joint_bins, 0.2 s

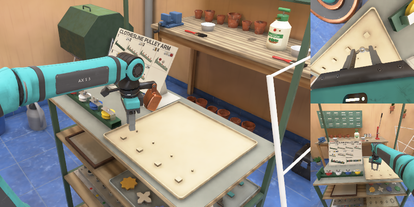R joints -10 -19 117 -1 82 31, 451 65 80, 0 -1 -100, 36 93 -1, 39. Camera -21 -685 667, 53 69 -49, 80 -61 2

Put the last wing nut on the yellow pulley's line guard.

117 129 125 129 129 110 65
